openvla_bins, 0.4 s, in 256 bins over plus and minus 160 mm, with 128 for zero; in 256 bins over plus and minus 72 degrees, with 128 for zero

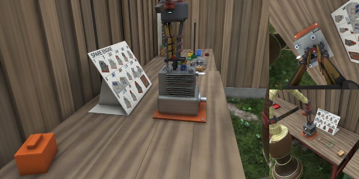R 156 -142 789, 8 94 33, -70 -18 69, 18. Base. Camera 381, -7 -94 -33

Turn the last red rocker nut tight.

127 128 128 128 128 128 64 128 128 128
